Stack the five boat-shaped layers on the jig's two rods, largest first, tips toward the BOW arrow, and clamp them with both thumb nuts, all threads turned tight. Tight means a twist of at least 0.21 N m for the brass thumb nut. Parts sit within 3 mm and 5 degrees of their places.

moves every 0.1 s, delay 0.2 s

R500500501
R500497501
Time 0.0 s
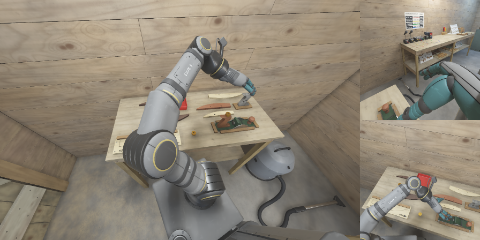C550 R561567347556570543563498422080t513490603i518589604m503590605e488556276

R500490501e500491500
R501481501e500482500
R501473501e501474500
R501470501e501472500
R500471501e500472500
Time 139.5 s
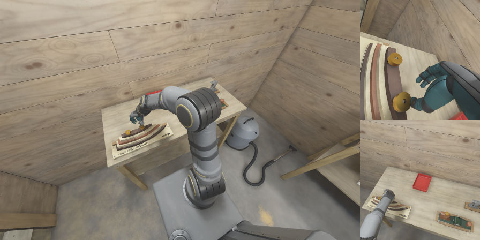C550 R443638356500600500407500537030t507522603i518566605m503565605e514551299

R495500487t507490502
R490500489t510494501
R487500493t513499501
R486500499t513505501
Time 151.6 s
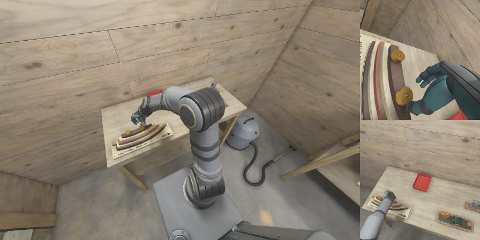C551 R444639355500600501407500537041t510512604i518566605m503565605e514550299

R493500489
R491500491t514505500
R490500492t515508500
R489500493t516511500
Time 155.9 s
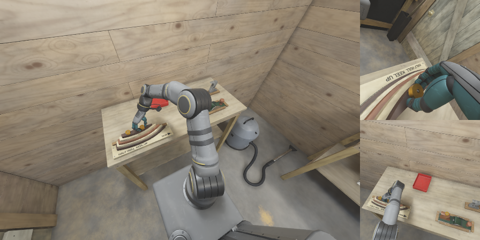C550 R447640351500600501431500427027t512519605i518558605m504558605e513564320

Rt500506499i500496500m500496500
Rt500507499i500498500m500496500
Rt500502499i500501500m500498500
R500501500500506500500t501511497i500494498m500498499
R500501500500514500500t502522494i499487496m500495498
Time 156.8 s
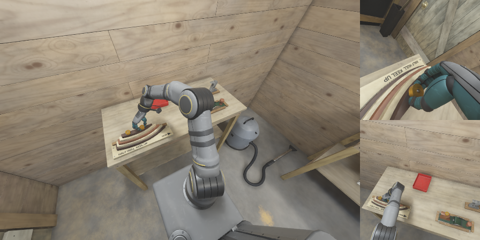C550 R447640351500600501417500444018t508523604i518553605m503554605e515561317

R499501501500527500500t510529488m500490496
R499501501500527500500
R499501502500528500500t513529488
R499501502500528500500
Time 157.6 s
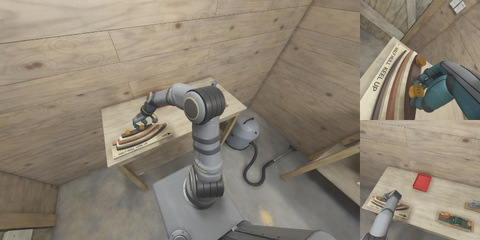C550 R447640351500600501400500495018t507523604i519553605m503554605e517553306

R500500502500528500500t514530487
R500500502500528500500
R500500502500528500500
R500500502500528501500t515531487i498483493
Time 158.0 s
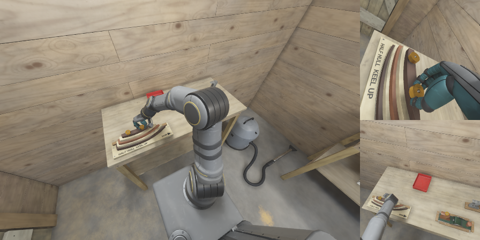C550 R447640351500600501403500524018t508523604i519553605m503554605e517550300

R500501501500527500500
R500501501500527500500
R500501501500527500500
R500501501500528500500
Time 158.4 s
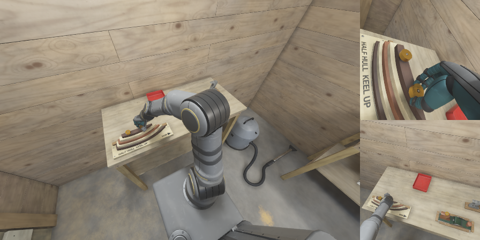C550 R447640352500600501414500551018t508523604i520553605m503554605e515548294

R500501501500528501500t516531487i497482493
R500501501500527501500
R500500501500521501500
hold
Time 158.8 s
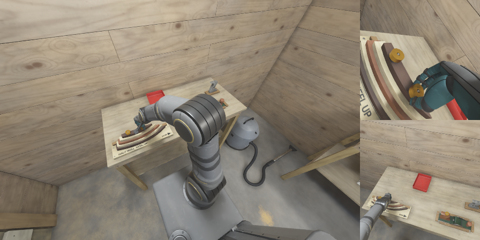C550 R447640351499600500435499576018t512523604i518553605m503554605e510548288

Rt508529487i499483493m501489495
Rt501522490i499484493m501488494
Rt491513495i499485494m501490497
Rt491505499
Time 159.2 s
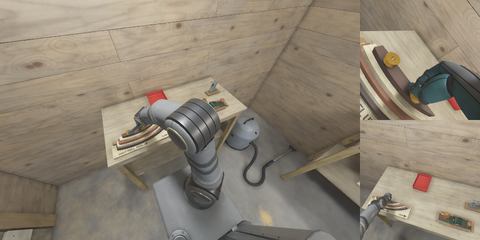C551 R446641351499600501441499580000t526546595i518548603m503551603e509548285

R502499500500500500500
Rt492506498i500484493m501490496
Rm501490496
Ri500484493m501490496
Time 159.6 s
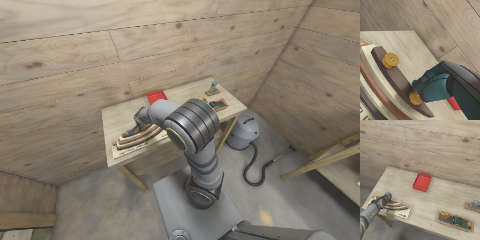C550 R446640352498600501441498580000t524547596i516547604m503550604e508548285

Rt493507497i500484493m501490496
Rt494506497
Rt493500500i498491496m501496498
Rt490483505i498505501m500507500
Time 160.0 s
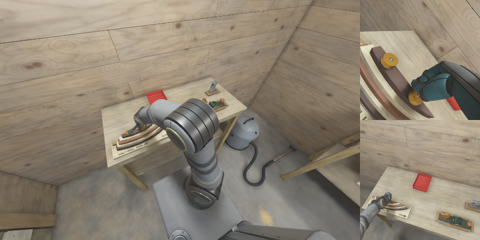C551 R446640352498600501441498581000t527546597i520545604m503548605e508548285

Rt488470506i499517502m500510500
Rt490471506i500516502m500515500
Rt490469504i499516501m500513500
Rt489469503m500508500
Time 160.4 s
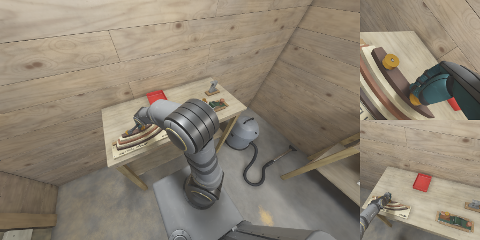C550 R445640352498600501441498581009t523536599i518558606m503558605e508548285

Rt487467504
Rt483463503
Rt484470500i501500499
Rt497500501
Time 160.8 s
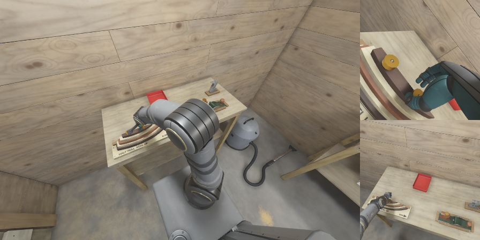C550 R446640352499600501441499581045t513507604i517566606m503566605e508548286

Rt504513502
Rt506516502
Rt504510500
hold
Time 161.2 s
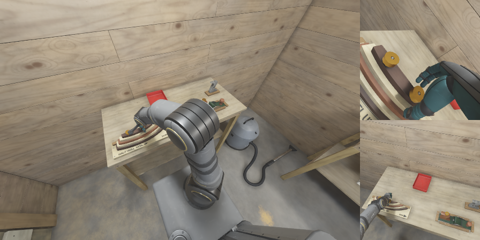C550 R446640352499600501441499580042t511510605i518565605m503566605e508548285

hold
R501499501
R502495501
R504490501500500499500
R504484500499496499500
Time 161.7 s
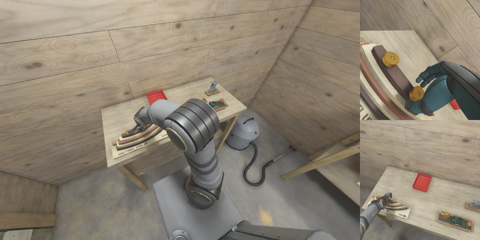C550 R446640352499600501441499580039t512513604i518565605m503566605e508548285

R503481500500490499500
R502484500499480499500
R501491500500472500500
R500496501500466500500e509501515
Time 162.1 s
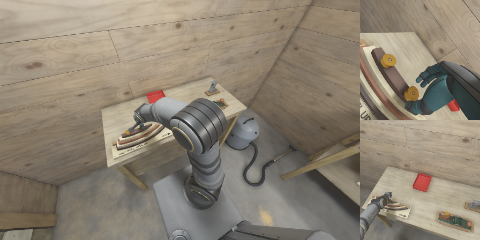C550 R447635351500600501434500575040t512513604i518565605m503566605e512547285

R500498501500460500500e507503520
R499498501500456501500
R499498500500456501500
R499499500500462502500
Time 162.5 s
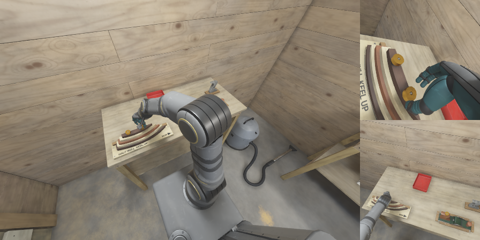C550 R447634351501600500410501544040t512513604i518565605m503566605e514547290

R500499501500474501500
hold
hold
hold
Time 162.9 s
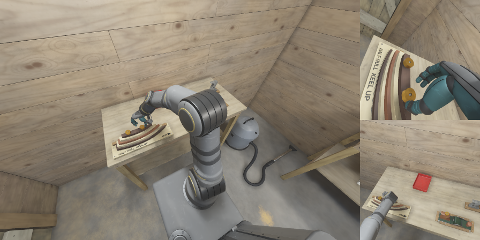C550 R447634351500600500401500511040t512513604i518565605m503566605e514549296

hold
R501505501
R500511501
R500517501
R500518501t500502500i500497500m500498500
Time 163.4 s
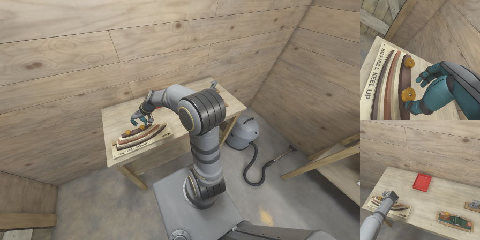C550 R447636351500600500400500510040t512513604i518565605m503566605e514550297

R501515501t500504500i500495500m500496500
R501510500
Rt500504500i500496500m500496500
R500502500t500504500i500496500m500496500
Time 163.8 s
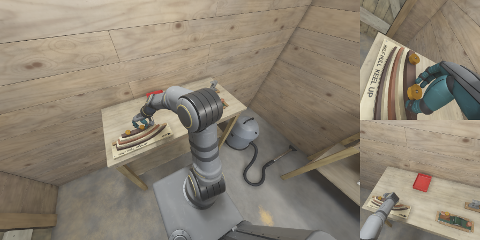C550 R447640351500600500400500510033t512516604i518561605m503562605e513551300

Rm500496500
Rt500504500i500496500m500496500
Rt500499500i500496500m500496500
Ri500495500m500496500
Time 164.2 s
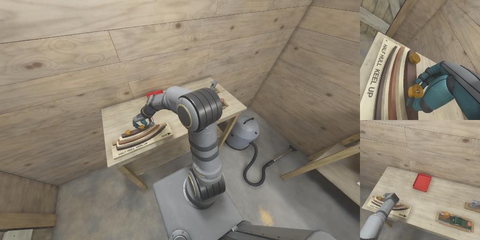C550 R447640351499600500401499510027t513519604i518560605m503557605e513551300

Rm500496500
R501502501500501499500i500494500m500496500
R502502501500508499500m500496500
R502503501500516499500i500493499m500501500
R502503501500523500500i499492499
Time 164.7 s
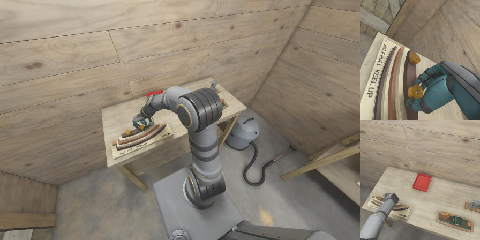C550 R446640352499600500401499511025t512517604i518558606m503553605e513551299

R502503501500525500500m500501500
R502502501500526500500t500502500i499499500
R502502502500527499500t501513498i499493498m500496499
R502503502500527499500t502523494i499487495m500492497
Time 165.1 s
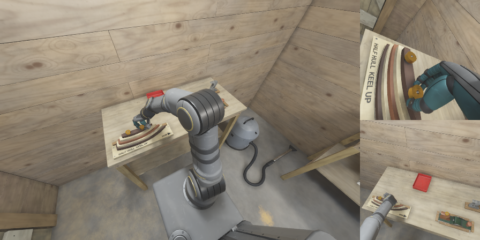C550 R446640352499600500406499533024t512517604i518553606m503555605e513549295

R502503502500526499500t503529490i499481492m501489496
R502502502500519500500t505528490
Rt507529489i498480492m501489496
hold
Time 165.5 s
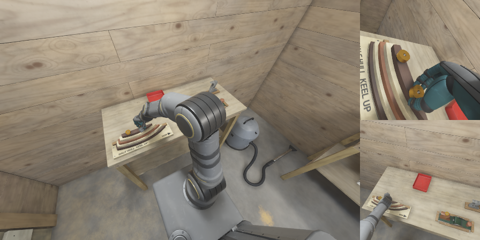C550 R447640352500600500418500558019t509521604i520552605m504553605e512548291

Ri495482492
hold
Rt509528489m500488495
R502502503500505500500
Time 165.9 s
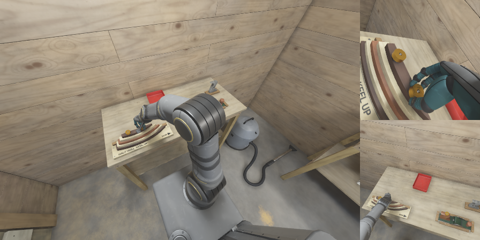C550 R447640351499600500422499563017t508522604i523549605m504554606e512548290

R502502503500513500500t512528489m500487494
R502503503499520499500
R502502503499525500500t505527490i496482492
R503502503499527500500
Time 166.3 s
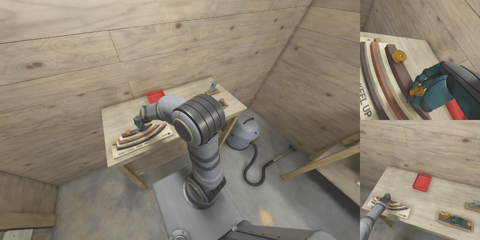C550 R446640351499600501426499567016t515522604i521550605m503553605e510548288

R504502503500528500500
R504502503500524500500
Rt506527489i496486493m501486494
R505501504500509499500
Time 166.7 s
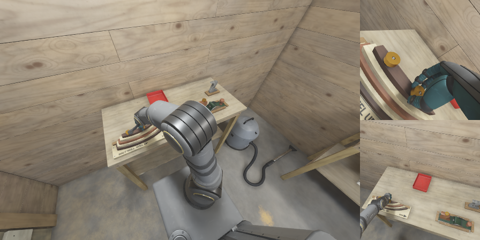C550 R446641351499600500447500585016t512522604i521547604m503554605e504548282

hold
Rt510528489i497487494
hold
R501500501500500500500
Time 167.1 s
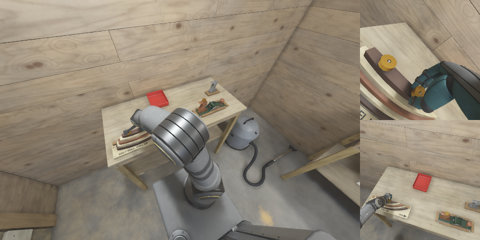C550 R446640351500600500455499589016t510522604i520547604m503555606e503549280

R501500501
hold
hold
R500500501500500500500
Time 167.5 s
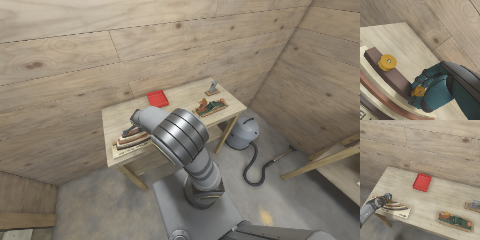C550 R446640351500600501455499589016t511522604i521547604m503555606e502549280

Rt510528488i496486493m501484493
hold
R501500501
R501500501500500500500t511528489i497487494
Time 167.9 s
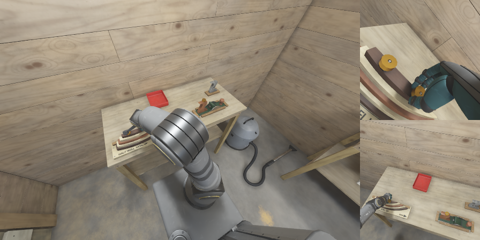C550 R445640351500600501454499589016t511522604i519547604m503555605e502549280

hold
Rt495513494m501489496
Rt494508497i500487494m501489496
R504499498
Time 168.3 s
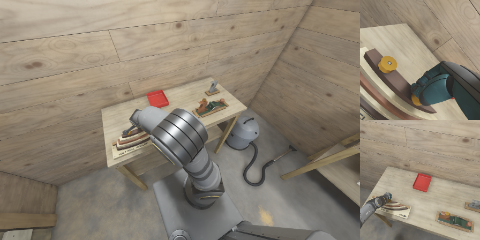C551 R445641351499600501454499589000t521541598i516544603m503551605e502549279

Rt496504498i500489496m501490497
Rt495492502i501501500m500499499
Rt494477505i501515503m500508500
Rt494471504i501521503m500513500
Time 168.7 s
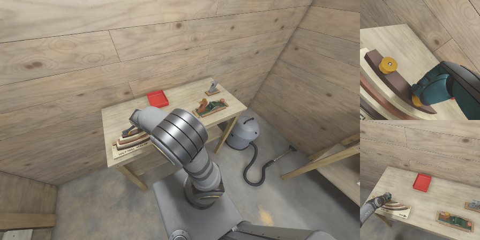C551 R445640351500600501454499589000t519539599i515545603m503552605e502549279

Rt493469504i501521502m500513499
Rt491467504i502513500m500509500
Rt489471502i502505500m500504500
Rt497494501i501501500
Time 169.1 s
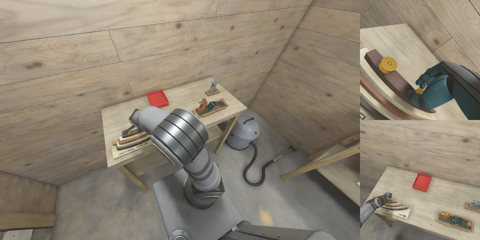C550 R446640351500600501454499589038t515514603i516566606m503564605e502549280

R501497502500501500500t501504501i500499500
R504492503499503500500t502509501
R504486503499499500500
R501482501499489500500t500504500i501499499
